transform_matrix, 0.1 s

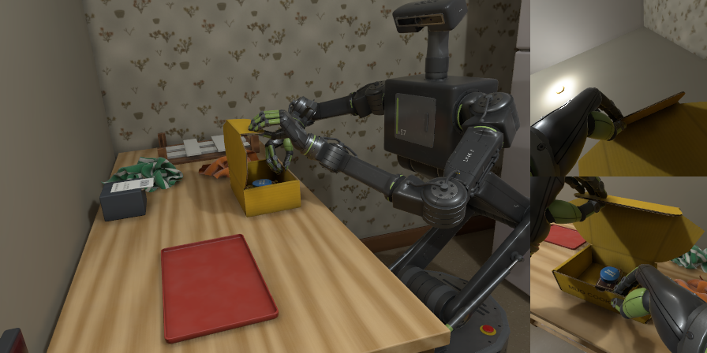R 482 -127 65, 17 48 -86, 98 -14 11, 0, tips 15 40 123, 21 52 125, 6 52 124, -13 50 122, -26 51 109. L 584 -58 218, 87 -49 -9, -8 2 -100, 0, tips 15 -41 124, 18 -52 124, 5 -53 125, -13 -54 123, -27 -53 109. Base. Camera 971 932 456, -36 -87 -33, -91 40 -8
right matrix: 0.063 0.984 0.166 0.482 0.867 -0.136 0.479 -0.127 0.494 0.114 -0.862 0.065; gripper: 0.000; thumb: 0.015 0.040 0.123; index: 0.021 0.052 0.125; middle: 0.006 0.052 0.124; ring: -0.013 0.050 0.122; little: -0.026 0.051 0.109
left matrix: -0.493 -0.085 0.866 0.584 -0.870 0.025 -0.493 -0.058 0.021 -0.996 -0.086 0.218; gripper: 0.000; thumb: 0.015 -0.041 0.124; index: 0.018 -0.052 0.124; middle: 0.005 -0.053 0.125; ring: -0.013 -0.054 0.123; little: -0.027 -0.053 0.109
base: 0.000 0.000 0.000

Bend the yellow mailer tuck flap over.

right matrix: 0.071 0.983 0.168 0.482 0.863 -0.145 0.485 -0.127 0.501 0.111 -0.858 0.065; thumb: 0.021 0.073 0.106; index: 0.019 0.033 0.115; middle: 0.005 0.044 0.119; ring: -0.011 0.043 0.119; little: -0.029 0.051 0.109
left matrix: -0.485 -0.084 0.871 0.594 -0.874 0.019 -0.485 -0.059 0.025 -0.996 -0.083 0.196; thumb: 0.018 -0.075 0.105; index: 0.020 -0.038 0.117; middle: 0.005 -0.043 0.120; ring: -0.011 -0.043 0.118; little: -0.026 -0.051 0.108
